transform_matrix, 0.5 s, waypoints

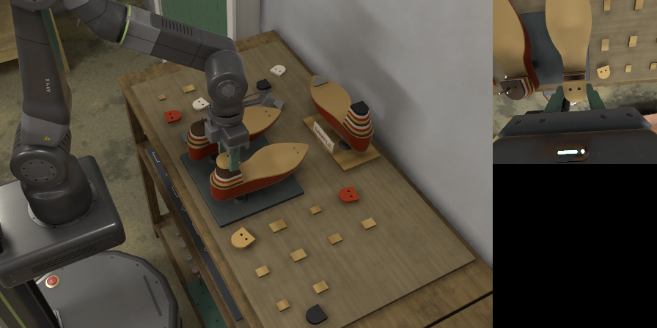R 421 -189 1036, 0 0 -100, 0 -100 0, 43. Base. Camera 106 -909 1919, 29 59 -76, 90 -44 0
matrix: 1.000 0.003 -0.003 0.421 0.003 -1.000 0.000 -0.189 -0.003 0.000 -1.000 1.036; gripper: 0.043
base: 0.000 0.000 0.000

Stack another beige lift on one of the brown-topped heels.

matrix: 1.000 0.003 -0.003 0.421 0.003 -1.000 0.000 -0.190 -0.003 0.000 -1.000 1.029; gripper: 0.032
